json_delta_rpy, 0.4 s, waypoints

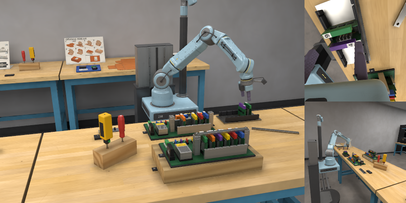R 485 384 134, 2 20 -98, 100 -10 0, 72. Base. Camera 1901 -507 686, -92 22 -33, 24 97 -2

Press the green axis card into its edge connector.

{"arm": {"position": {"x": -1.7, "y": 12.4, "z": -3.1}, "rotation": {"roll": 0.0, "pitch": 0.0, "yaw": 3.5}}}
